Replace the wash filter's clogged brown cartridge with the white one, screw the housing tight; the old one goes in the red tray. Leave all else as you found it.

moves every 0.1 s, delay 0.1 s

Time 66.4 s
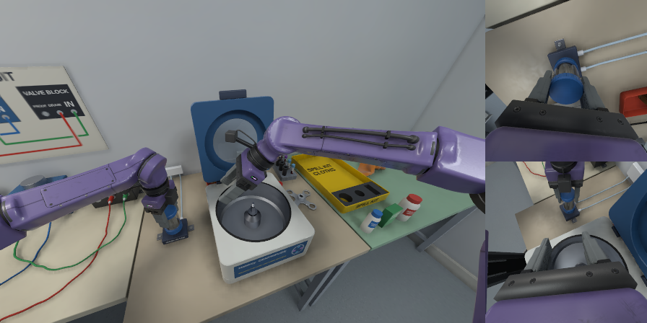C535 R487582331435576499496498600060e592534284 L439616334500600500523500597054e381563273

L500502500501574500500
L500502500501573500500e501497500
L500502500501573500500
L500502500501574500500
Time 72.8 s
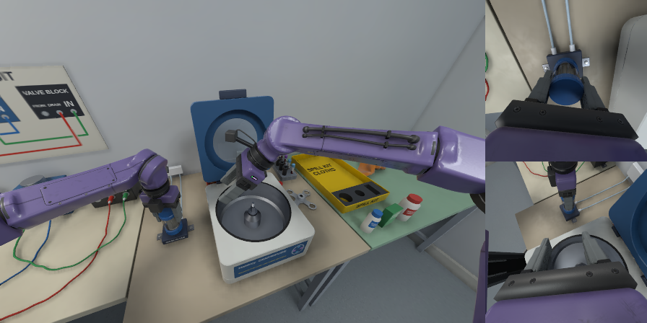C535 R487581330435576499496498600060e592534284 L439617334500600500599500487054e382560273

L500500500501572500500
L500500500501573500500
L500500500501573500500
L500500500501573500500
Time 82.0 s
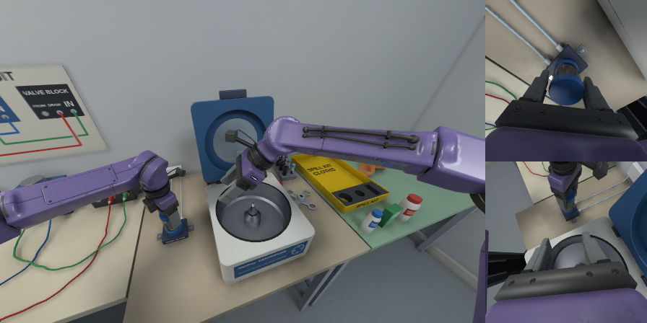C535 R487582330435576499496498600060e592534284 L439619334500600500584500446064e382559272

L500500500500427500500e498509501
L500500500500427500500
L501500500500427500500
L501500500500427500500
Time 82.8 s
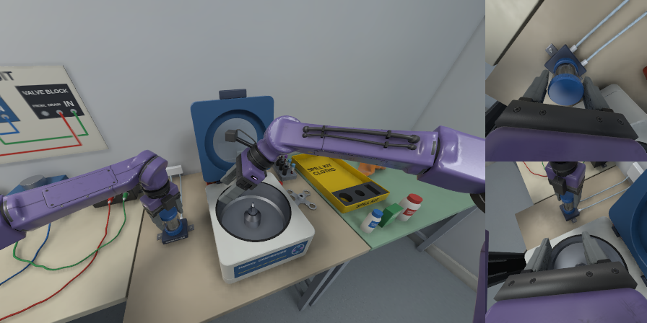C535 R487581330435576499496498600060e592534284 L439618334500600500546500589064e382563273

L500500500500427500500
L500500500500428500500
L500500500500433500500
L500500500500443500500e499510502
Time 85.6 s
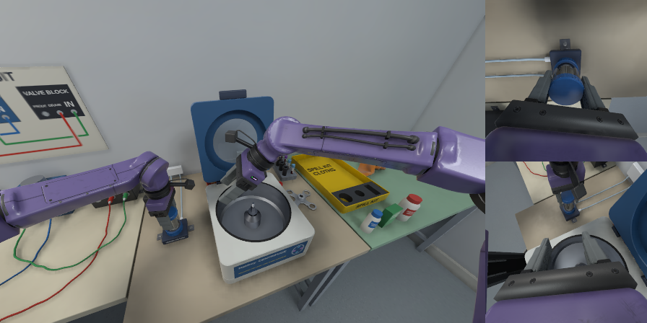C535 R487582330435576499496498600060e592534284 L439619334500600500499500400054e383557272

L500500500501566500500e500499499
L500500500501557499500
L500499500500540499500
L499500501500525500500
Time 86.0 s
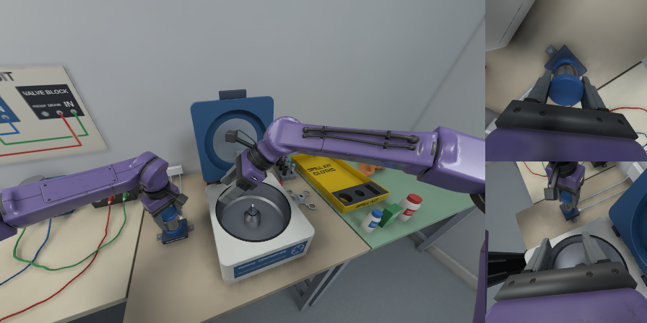C535 R487582330435576499496498600060e592534284 L439619334500600500436500424054e383556272

L500500501501510500490
L500500500501505500490
L500500500501505500490
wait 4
L500499500500502500527
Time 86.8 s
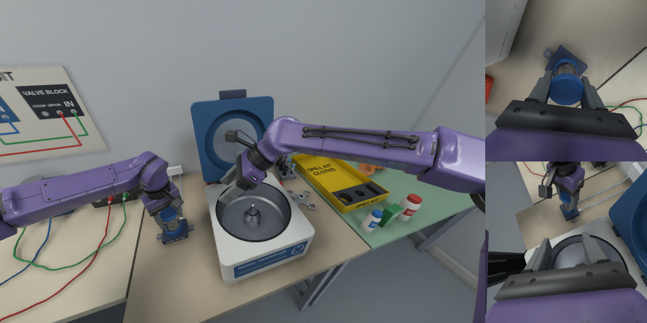C535 R487582330435576499496498600060e592534284 L439619334500600500428500431053e383556272

L500499500500500500500
hold
L500497500
L500489500
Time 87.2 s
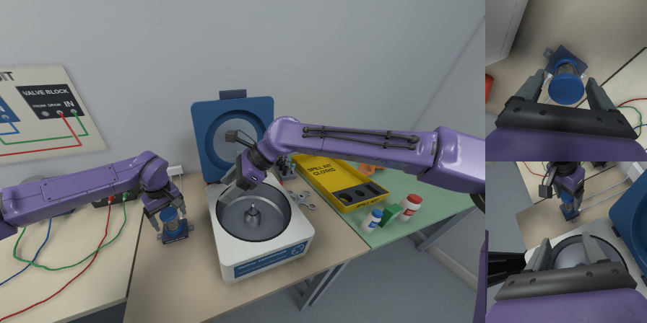C535 R487582330435576499496498600060e592534284 L439619334500600500428500430080e383556272

L500478500
L500465499501500500500
L500457497503500500503
L500456492508500500500
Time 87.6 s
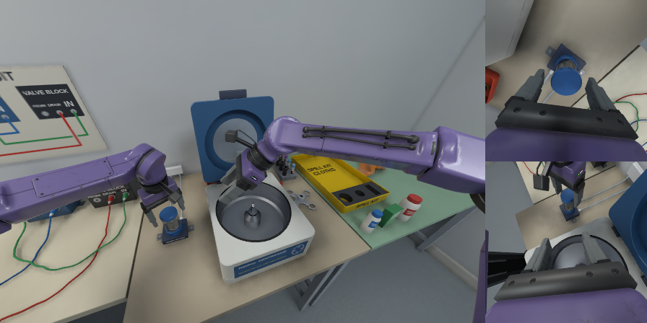C535 R487582330435576499496498600060e592534284 L439612334500600500428500431082e384554271

L500461487514500500500
L500468483518500500500
L500472480521500499505
L500475480522500499500
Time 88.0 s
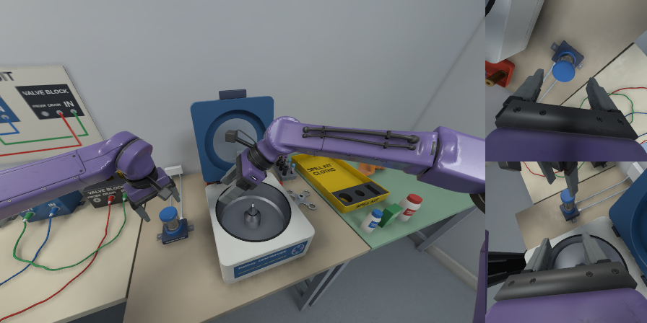C535 R487582330435576499496498600060e592534284 L439599330500599516428511432089e380551264

L500475480522500500503
L500477481520500500500
L500479483518500500500
L500483486514500500500
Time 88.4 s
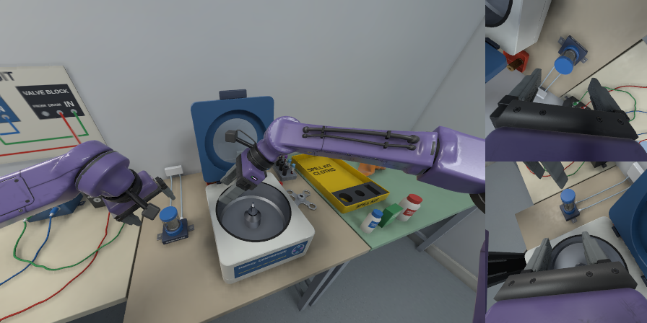C535 R487582330435576499496498600060e592534284 L439591324501592539428528436091e374554253

L500488490510500500500
L500493494506500500500
hold
hold
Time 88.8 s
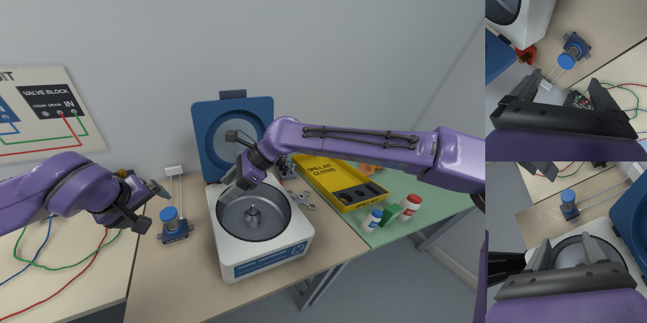C535 R487582330435576499496498600060e592534284 L439587320501587550428535440091e371558247

hold
hold
hold
hold
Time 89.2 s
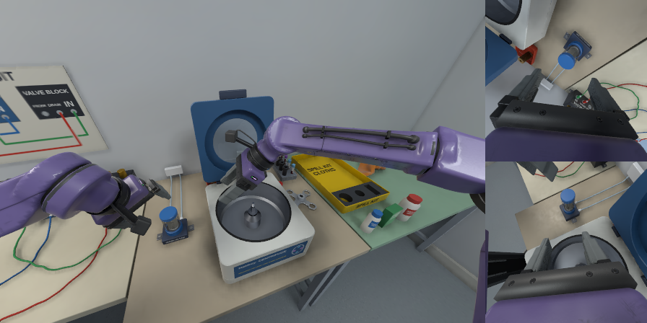C535 R487582330435576499496498600060e592534284 L439587320501586550428536440091e371558247

hold
hold
hold
hold
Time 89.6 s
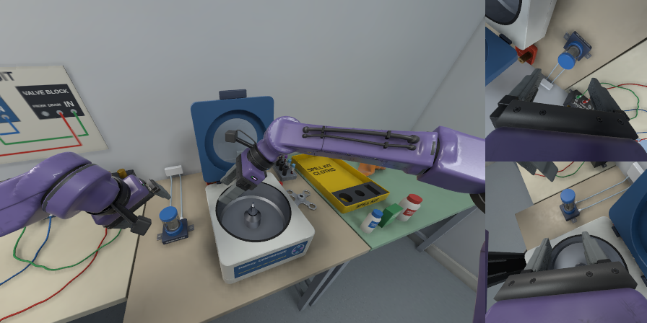C535 R487582330435576499496498600060e592534284 L439587320501586550428536440091e371558247

done
